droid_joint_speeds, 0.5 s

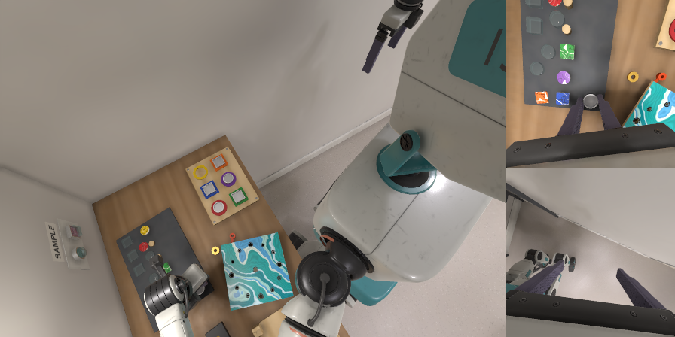R joints 14 108 8 118 -63 100 -150, 308 -404 223, 0 0 -100, 0 -100 0, 128. L joints 86 111 -94 127 -94 83 -162, 250 477 26, 0 0 -100, 4 -100 0, 35. Torso joints 313. Base. Camera 122 301 835, 32 -24 -92, -71 -70 -6

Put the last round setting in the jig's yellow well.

[-0.01, 0.00, 0.00, 0.00, 0.00, 0.00, 0.00, 0.00, 0.05, -0.08, 0.24, 0.01, 0.15, 0.25, 0.07, 0.80, 0.000, 0.000, 0.000, 0.000]
